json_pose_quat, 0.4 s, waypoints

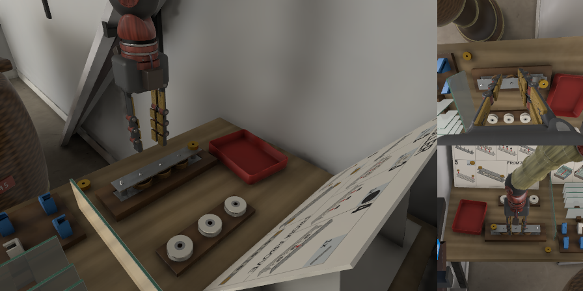R 459 192 97, -1 -1 -100, 35 94 -1, 39. Camera 790 -201 418, -32 76 -56, 91 42 5
{"arm": {"position": [0.459, 0.192, 0.097], "rotation": [0.003, -0.180, -0.984, 0.007], "gripper": 0.039}}

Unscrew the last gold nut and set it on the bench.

{"arm": {"position": [0.508, 0.247, 0.097], "rotation": [0.002, -0.548, -0.836, 0.003]}}
